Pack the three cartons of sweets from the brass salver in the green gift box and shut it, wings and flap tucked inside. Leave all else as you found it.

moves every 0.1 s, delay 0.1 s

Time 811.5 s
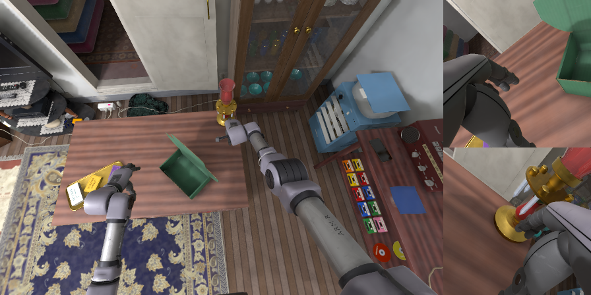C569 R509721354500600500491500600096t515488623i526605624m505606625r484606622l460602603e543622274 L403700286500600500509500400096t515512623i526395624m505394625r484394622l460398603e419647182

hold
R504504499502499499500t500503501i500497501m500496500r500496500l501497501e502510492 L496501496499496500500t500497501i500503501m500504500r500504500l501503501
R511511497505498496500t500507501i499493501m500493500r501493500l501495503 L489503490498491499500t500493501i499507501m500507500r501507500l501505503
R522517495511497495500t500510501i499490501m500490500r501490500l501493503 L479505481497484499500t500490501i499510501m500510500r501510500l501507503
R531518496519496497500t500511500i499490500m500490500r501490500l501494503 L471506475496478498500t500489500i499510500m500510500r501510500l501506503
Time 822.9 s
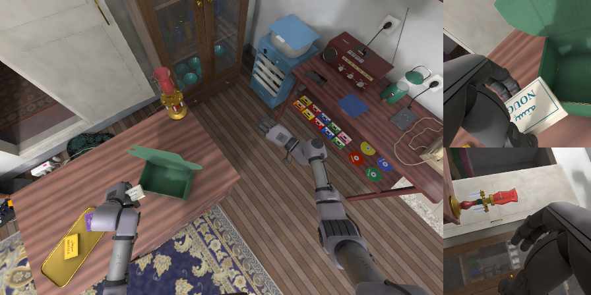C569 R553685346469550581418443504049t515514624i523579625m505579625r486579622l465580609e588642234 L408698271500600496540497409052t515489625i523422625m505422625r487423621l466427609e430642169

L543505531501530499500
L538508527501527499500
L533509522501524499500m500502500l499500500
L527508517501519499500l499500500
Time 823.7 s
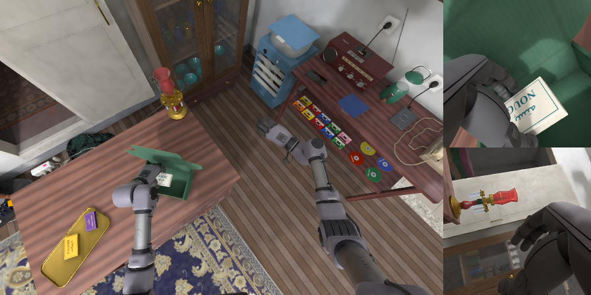C569 R553685346469550581418443504049t515514624i523579625m505579625r486579622l465580609e588642234 L434703289499600500480500402052t515489625i523422625m505422625r486422622l466427609e447649188

L499500500500500499500r500502499
hold
hold
hold
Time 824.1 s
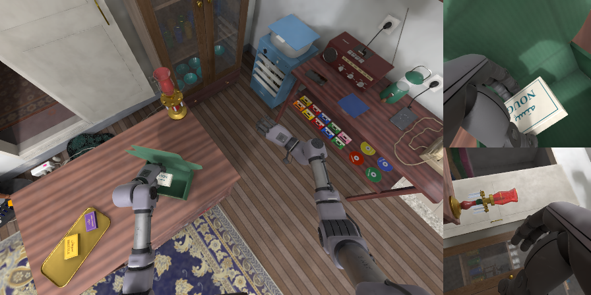C569 R553685346469550581418443504049t515514624i523579625m505579625r486579622l465580609e588642234 L434703289500600500480500402052t515489625i523422625m505422625r486423621l467427609e446649188

L500510500
L499521500
L500531500
L499534500
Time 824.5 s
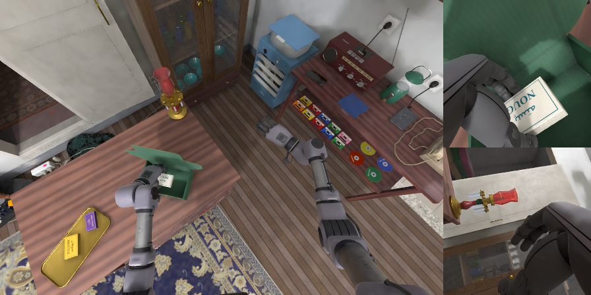C569 R553685346469550581418443504049t515514624i523579625m505579625r486579622l465580609e588642234 L433709289500600500480500402052t515489625i523422625m505422625r486423621l467427609e446649188

L500533499
L499528499
L500520500
L499514500
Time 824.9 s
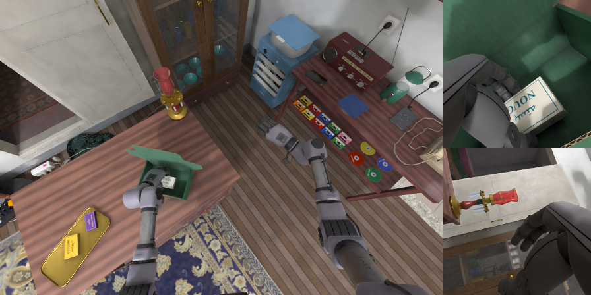C569 R553685346469550581418443504049t515514624i523579625m505579625r486579622l465580609e588642234 L433722289500600500480500402052t515489625i523422625m505422625r486423621l467427609e447649191

L500506500
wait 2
L500502499t500494500i500503500r500501500
Lt500498500i500501500m500501500r500501500
L500501500t500501500i500499500m500499500r500499500
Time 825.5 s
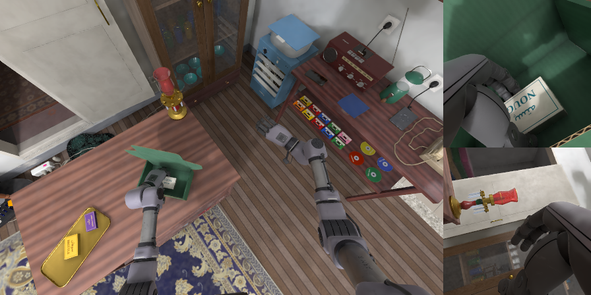C569 R553685346469550581418443504049t515514624i523579625m505579625r486579622l465580609e588642234 L433724289500600500480500402052t515489625i523422625m505422625r486423621l467427609e447650192

L500498500l500499500
L500489499t500501500i500499500m500498500r500499500l500498500
L500479499i500499500r500498500
L500466500t500503500i500497500m500497500r500497500l499496500
L498458500500499500500t500506500i501493500m500492500r499491500l498492500
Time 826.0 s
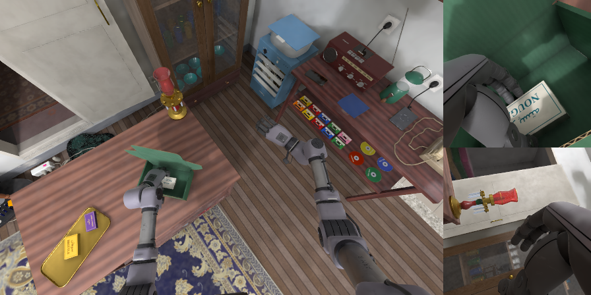C569 R553685346469550581418443504049t515514624i523579625m505579625r486579622l465580609e588642234 L433720289500600500480500402056t515491625i523420625m505420625r486421621l466426609e447649191

L486455492499492500500t500508500i501490500m500489500r499489500l497486500
L471459481497482500500t500508500i501489500m500489500r499489500l497486499
L457472472496474500500t500505500
L451485467496470499500t500502500l499496499
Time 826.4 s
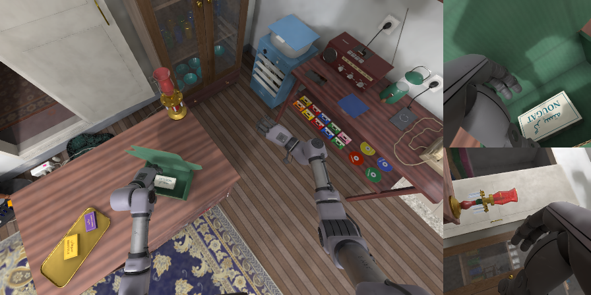C569 R553685346469550581418443504049t515514624i523579625m505579625r486579622l465580609e588642234 L427702285500600499492499400074t515499625i524410625m505409626r485410622l463411609e443648184

L446494464496468500500
L446498464496468500500t500499500r500499500
L447501464497469501500
L446503463498469501500
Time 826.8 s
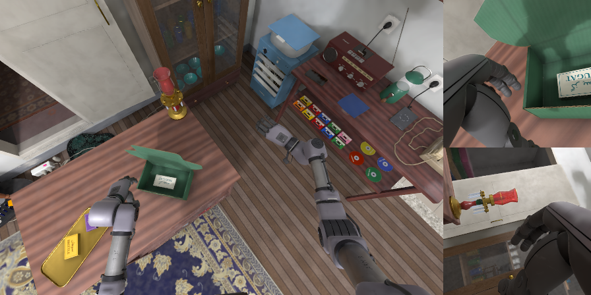C569 R553685346469550581418443504049t515514624i523579625m505579625r486579622l465580609e588642234 L406698270503600493536493407079t515501625i525407625m505406625r485407622l462408608e426641171

L446505462498469502500
L447505463498470502500
L448506462499469502500
L446507460499469502500
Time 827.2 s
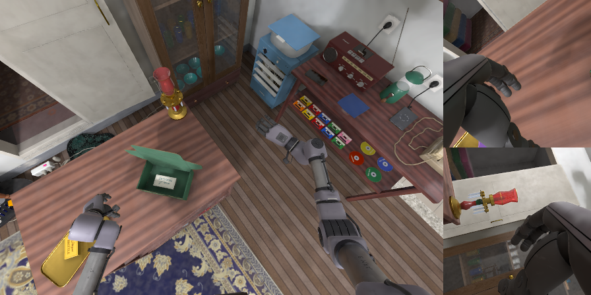C569 R553685346469550581418443504049t515514624i523579625m505579625r486579622l465580609e588642234 L385699255505600492572491432079t515500625i525406625m505406625r485406622l462408608e409630162

L447507460500469503500
L450506461500469503500
L450507459501468503500
L451508459501469503500
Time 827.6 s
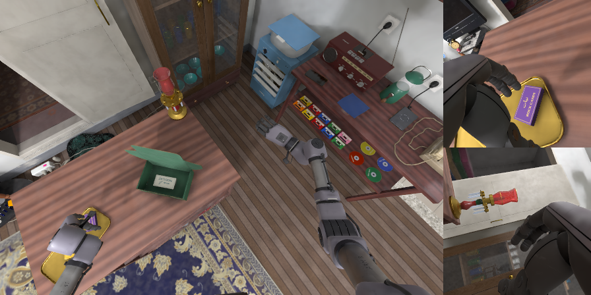C569 R553685346469550581418443504049t515514624i523579625m505579625r486579622l465580609e588642234 L363702238505600494595494470079t515500625i525406625m505406625r485406622l462408608e396618160

L455509462502471504500
L461509467502474504500
L468511471502478503500
L475513477501482502500
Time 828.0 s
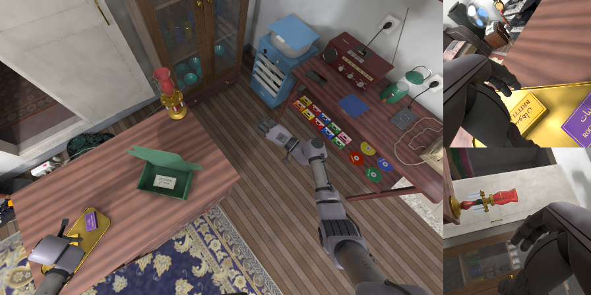C569 R553685346469550581418443504049t515514624i523579625m505579625r486579622l465580609e588642234 L344706222502600498599498512079t515500625i525406625m505406625r485406622l462408608e390612161

L486516487501489501500
L494517495
L499511499
hold
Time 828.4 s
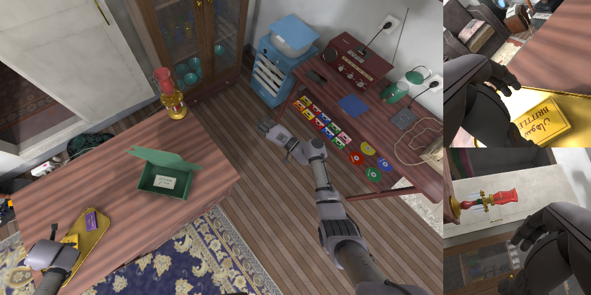C569 R553685346469550581418443504049t515514624i523579625m505579625r486579622l465580609e588642234 L336712216501600500596499529079t515500625i525406625m505406625r485406622l462408608e393617163

hold
hold
L502505500t500499500i500502500m500502500r500502500l500502501
L502511500t500496500i500505500m500505500r500505500l501505501
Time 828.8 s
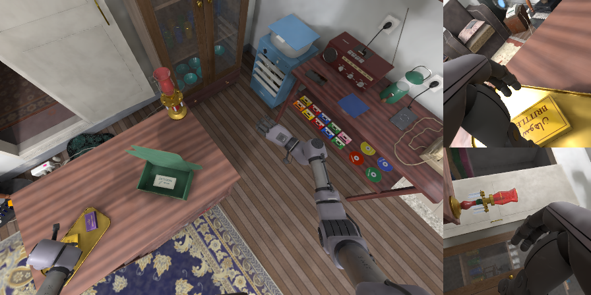C569 R553685346469550581418443504049t515514624i523579625m505579625r486579622l465580609e588642234 L336713216500600500596500529079t515500625i525406625m505406625r485406622l462408608e394618164

L503516501r500505500
L502517501t500496500i500505500m500505500r500505500l501504501
L501514500t500496500i500505500m500505500r500505500l501505500
L500511500t500496500i500505500m500505500r500505500l501505500
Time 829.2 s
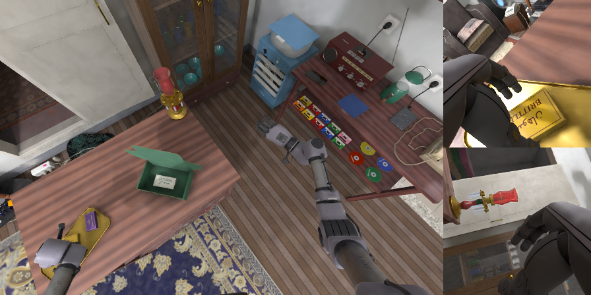C569 R553685346469550581418443504049t515514624i523579625m505579625r486579622l465580609e588642234 L337719216500600500596499528070t515496625i524412625m505411625r485411622l464413609e398624166

L500507500t500496500i500505500m500505500r500505500l501504500
L500505500t500496500i500505500m500505500r500505500l501504500
L499503499t500496500i500505500m500505500r500505500l501505500
L499503500t500496500i500505500m500505500r500505500
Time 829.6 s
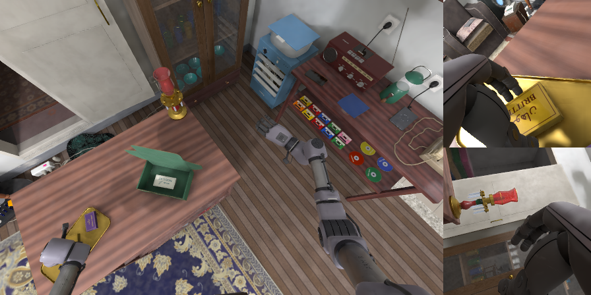C569 R553685346469550581418443504049t515514624i523579625m505579625r486579622l465580609e588642234 L337722216500600500596500528059t515492625i524418625m505418625r486418622l465420610e401627168

L500503500t500496500i500505500m500505500r500505500l501504500
L501503500t500501500i500500501m500502500r500505500l501505500
Lt500496500i500501500r500501500l501502500
Lt500491499i500503499
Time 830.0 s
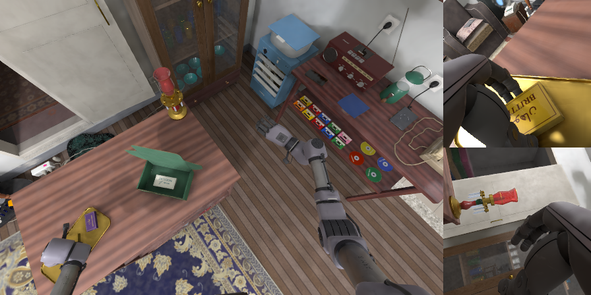C569 R553685346469550581418443504049t515514624i523579625m505579625r486579622l465580609e588642234 L337723216500600500596500528054t515491625i523422626m505422626r487423622l466426609e401627169

hold
Lt500491499i500504499m500503499l500501500
L500499500i500505500
L500490500
L501480501500501501500l500501500
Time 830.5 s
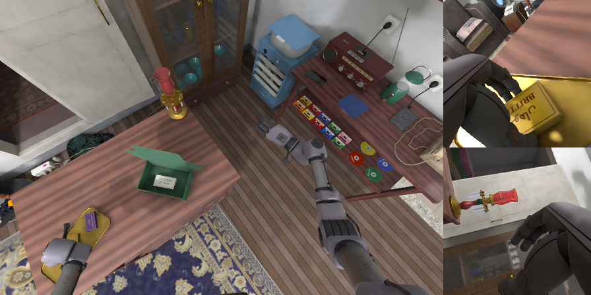C569 R553685346469550581418443504049t515514624i523579625m505579625r486579622l465580609e588642234 L337723216500600500596500528052t515489624i523422625m505422625r486422622l466427609e401628169

L510471510499507500500
L522469521499515499500
L534473531499523499500
L542479536499528499500
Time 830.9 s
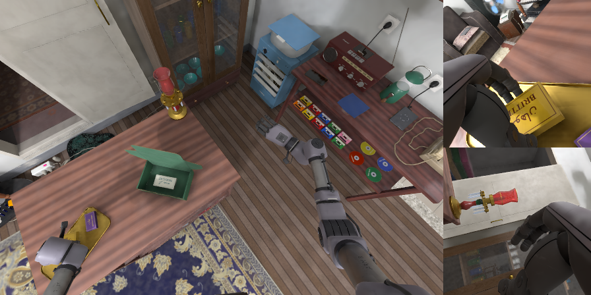C569 R553685346469550581418443504049t515514624i523579625m505579625r486579622l465580609e588642234 L342713220500600499598500519052t515489624i523422626m505422625r486422622l467428609e396620163

L546484538499529498500
L547486539499530498500
L547488540500530498500
L547489538500529499500
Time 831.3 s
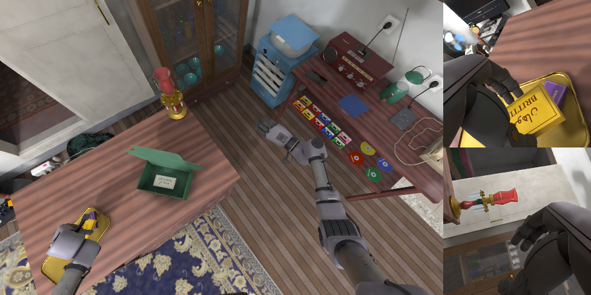C569 R553685346469550581418443504049t515514624i523579625m505579625r486579622l465580609e588642234 L360705236501600497597498477052t515489624i523422626m505422625r487423622l467428609e399620159

L549489539501530499500
L549490538501530499500
L549491537500530499500t502492500r500501500
L549492536500529499500
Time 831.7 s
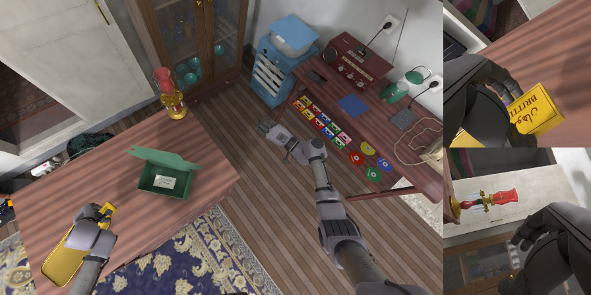C569 R553685346469550581418443504049t515514624i523579625m505579625r486579622l465580609e588642234 L380701252500600497579498438052t515489624i523422626m505422625r487423622l467428609e409629160

L550493536501530499500
L550495536501530499500
L551497536501530499500
L551500536501530499500
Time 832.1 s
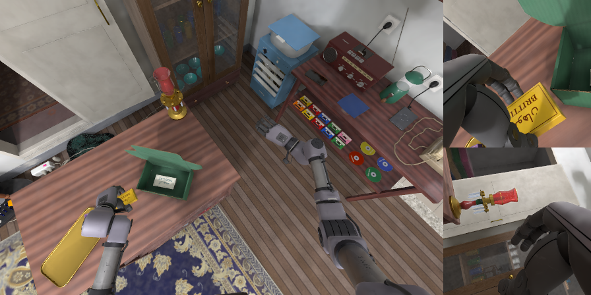C569 R553685346469550581418443504049t515514624i523579625m505579625r486579622l465580609e588642234 L401698267500600497546498411052t516489624i523422626m505422625r487423622l467428609e424639166

L548503533501529499500
L545507530501528499500
L538509525501524499500
L532510520501520499500
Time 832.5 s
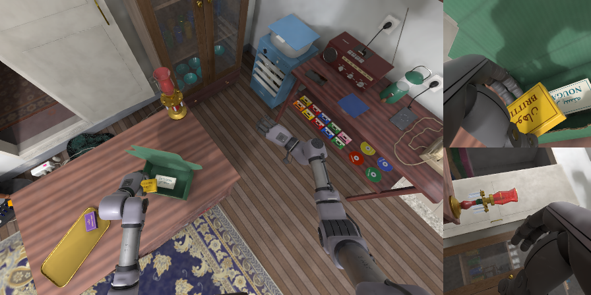C569 R553685346469550581418443504049t515514624i523579625m505579625r486579622l465580609e588642234 L421699281499600499505499400052t516489624i523422626m505422625r487423622l467428609e439647179

L524509514500515500500t499492500r500501500
L518507510500511500500
L510504506500506499500
hold
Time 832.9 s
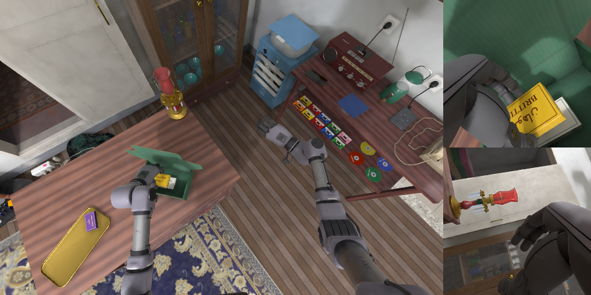C569 R553685346469550581418443504049t515514624i523579625m505579625r486579622l465580609e588642234 L433702288499600500482500402052t515489625i523422626m505422625r487424622l467428609e446649187

hold
hold
L500507500
L499516500
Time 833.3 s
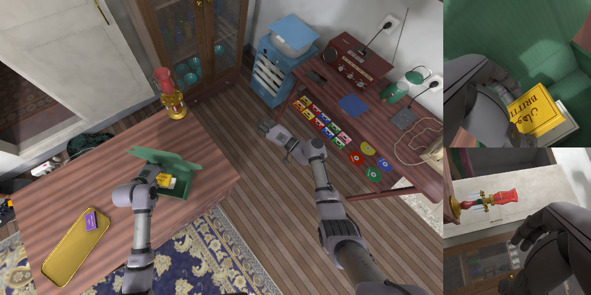C569 R553685346469550581418443504049t515514624i523579625m505579625r486579622l465580609e588642234 L433703289500600500480500402052t515489625i523422626m505422625r487424622l467428609e446649188

L500523500
L500526500t502492499
L500525500
L500521499
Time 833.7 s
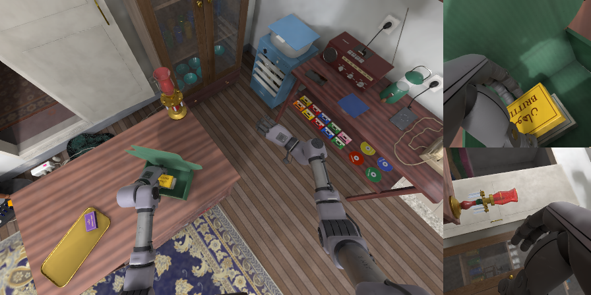C569 R553685346469550581418443504049t515514624i523579625m505579625r486579622l465580609e588642234 L433712289500600500480500402052t515489625i523422626m505422625r487424622l467428609e446649189

L500515499
L500509500
L500506499
hold
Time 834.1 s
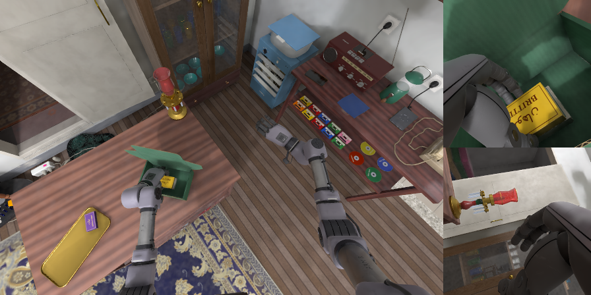C568 R549689351471550581418443506049t515514624i523579625m505579625r486579622l465580609e582646238 L428721296500600500478500402052t516490624i523423625m505423625r487424622l467428609e440653197

Lt499491500i500503500m500501500
hold
Lt499493500i500502500
L500505499t500498500i500501500
L500506499t501500500i500500499m500499500r500499500
L500503499t501501500i500499500l500499500
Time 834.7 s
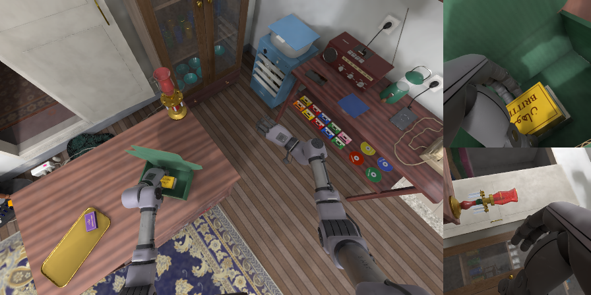C569 R553685346469550581418443504049t515514624i523579625m505579625r486579622l465580609e588642234 L433718289500600500480500402053t516490624i523422626m505423625r487423622l467428609e447649191

L500498499i500499500m500499500r500499500l500498500
L500489499t500501500i500499500m500499500r500499500
L500479499t500503500i500497500m500497500r500497500l499496500
L497467499500498500500t499506500i501492500m500492500r499491500l498493500
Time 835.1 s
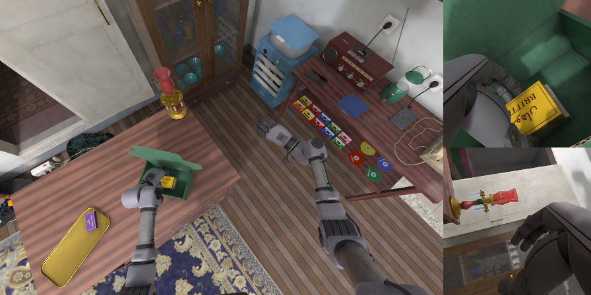C569 R553685346469550581418443504049t515514624i523579625m505579625r486579622l465580609e588642234 L433717289500600500480500402055t516492624i523421625m505421625r486422622l466426609e447649190

L493460497499494500500t499505500i501492500m500491500r499490500l498489500
L478462490498484500500t499501500l498490500
L463472482496473499500
L454484477495467499500i500499500
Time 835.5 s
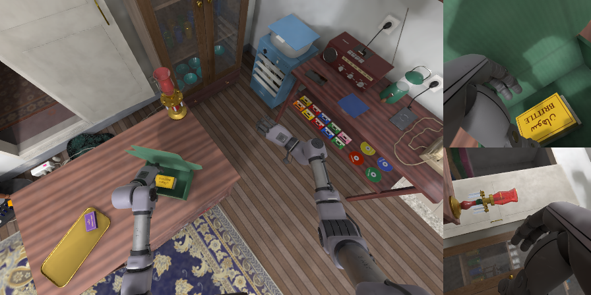C569 R553685346469550581418443504049t515514624i523579625m505579625r486579622l465580609e588642234 L429702287500600499490499400069t515496624i524413625m505412625r486412622l464414610e444649186

L452492476496465500500t500499500l500499500
L452498476497465500500
L450501474497464500500
L449503473497464501500
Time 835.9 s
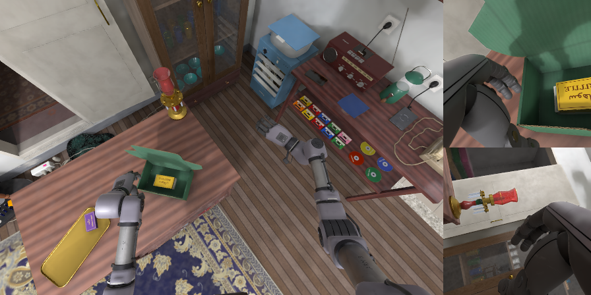C569 R553685346469550581418443504049t515514624i523579625m505579625r486579622l465580609e588642234 L410698277504600494538493408068t515495624i524412625m505412625r486412622l463412609e433645177

L449505473498464502500
L450506472499464502500
L451506472499464502500
L452507472499465503500
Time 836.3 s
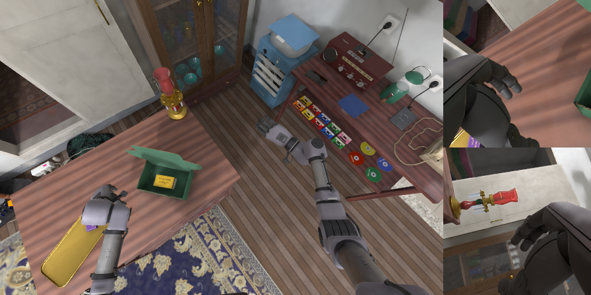C569 R553685346469550581418443504049t515514624i523579625m505579625r486579622l465580609e588642234 L389699266506600494579491439068t515495624i524412625m505412625r486412622l463412609e420640173

L452508472499465503500
L454509472500465503500
L456510473501466504500
L459510474501468504500
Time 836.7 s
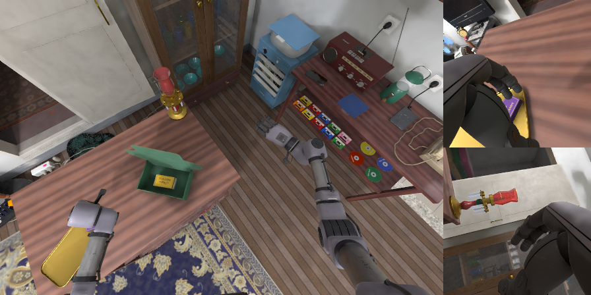C569 R553685346469550581418443504049t515514624i523579625m505579625r486579622l465580609e588642234 L370702254506600497599494485068t515495624i524412625m505412625r486412622l463412609e410635173

L465511477500471503500
L470513480500475503500
L477515485500480503500
L488518491500488502500
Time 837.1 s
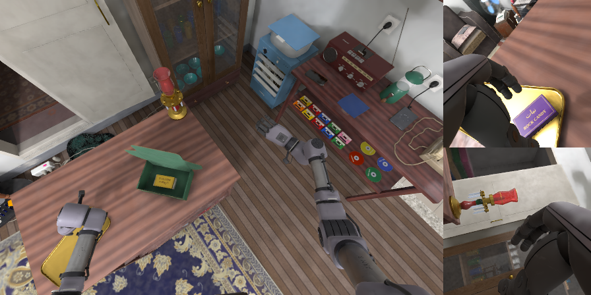C569 R553685346469550581418443504049t515514624i523579625m505579625r486579622l465580609e588642234 L354707245502600500596499528068t515495624i524412625m505412625r486412622l463412609e405633177

L496518496
L499511499
L500504500
hold
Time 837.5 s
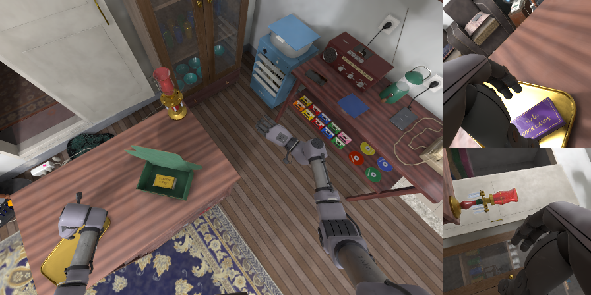C569 R553685346469550581418443504049t515514624i523579625m505579625r486579622l465580609e588642234 L351713242500600500593500538068t515495624i524412625m505412625r486412622l463412609e407636182

hold
L500505500t500497500i500502500m500502500r500502500l500501500
L500510500t500494500i499505500m500505500r500505500l501505500
L500515500t500494500i499506500
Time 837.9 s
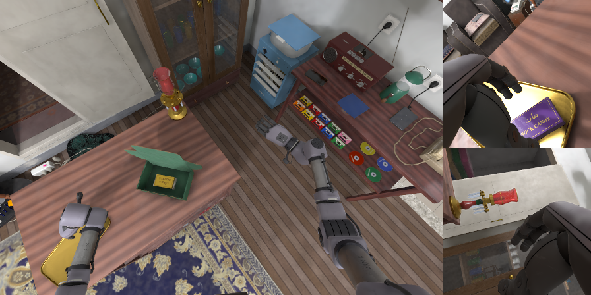C569 R553685346469550581418443504049t515514624i523579625m505579625r486579622l465580609e588642234 L351714242500600500593500537067t515494624i524412625m505412625r486412622l463412609e408636182

L500516500t500495500i499505500m500505500r500505500l501504500
L500515499t500495500i500505500m500505500r500505500l501504500
L500511500t500496500i500505500m500505500r500505500l501505500
L500508500t500496500i500505500m500505500r500505500l501504500
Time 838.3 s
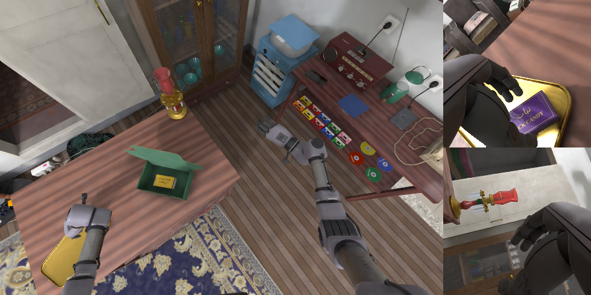C569 R553685346469550581418443504049t515514624i523579625m505579625r486579622l465580609e588642234 L351720242500600500593500538054t515488624i524419625m505418625r486418622l465418610e411639185

L500505500t500496500i500505500m500504500r500505500l501504500
L500503500t500496500i500505500m500504500r500505500l501504500
L500503500t500496500i500505500m500504500r500505500l501504500
L500503500t500501500i500499500m500504500r500505500l501504500
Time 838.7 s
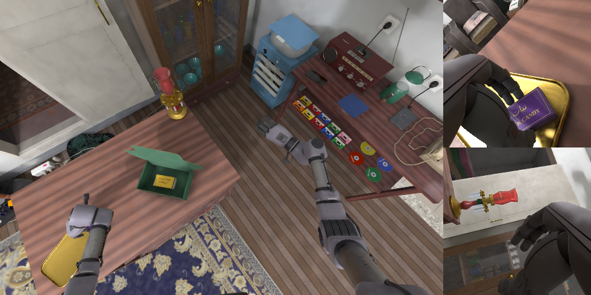C569 R553685346469550581418443504049t515514624i523579625m505579625r486579622l465580609e588642234 L351723242500600500593500537044t515483624i523425625m505424625r487425622l466424609e412639187

L500503500i500499500m500504500r500499500l501504500
Lt500496500i500502500m500499500r500501500l501504500
Lt500490499i500505499m500499500
hold
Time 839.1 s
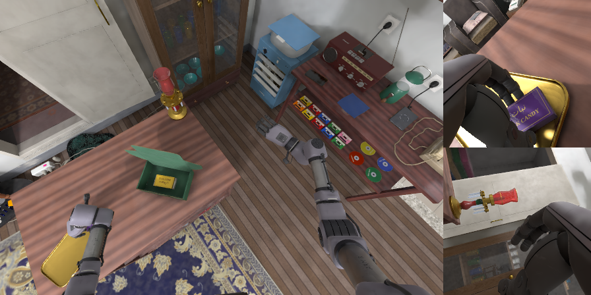C569 R553685346469550581418443504049t515514624i523579625m505579625r486579622l465580609e588642234 L351723242500600500593500537043t515485624i523426625m505427625r487426622l467429609e412640188

Lm500502500l500501500
L500499500i500504500
L500490500
L502480501500501500500
L509470507500508500500
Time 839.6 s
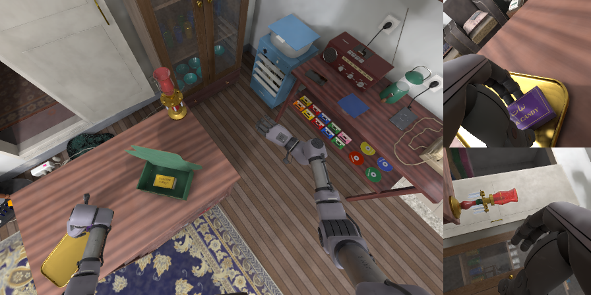C569 R553685346469550581418443504049t515514624i523579625m505579625r486579622l465580609e588642234 L351722242500600500593500538041t515482624i523426626m505426625r487426622l467431609e412639187

L521467514500518499500
L532469521500527499500
L540475526499532499500
L544481528499534499500
